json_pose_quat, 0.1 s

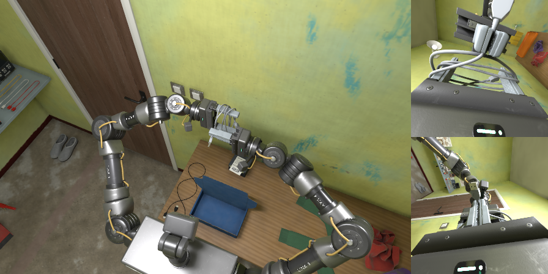R 414 29 962, 1 100 0, -8 0 100, 3. L 478 -21 957, 1 -100 0, 0 0 -100, 93. Base. Camera -61 -196 1793, 46 25 -85, 41 -91 -5
{"right": {"position": [0.414, 0.029, 0.962], "rotation": [0.032, -0.028, 0.708, 0.705], "gripper": 0.003}, "left": {"position": [0.478, -0.021, 0.957], "rotation": [0.003, -0.001, 0.706, -0.708], "gripper": 0.093}, "base": [0.000, 0.000, 0.000]}

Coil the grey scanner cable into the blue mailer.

{"right": {"position": [0.414, 0.030, 0.955], "rotation": [0.029, -0.030, 0.708, 0.705], "gripper": 0.033}, "left": {"position": [0.479, -0.021, 0.957], "rotation": [0.002, -0.002, 0.707, -0.707], "gripper": 0.095}}
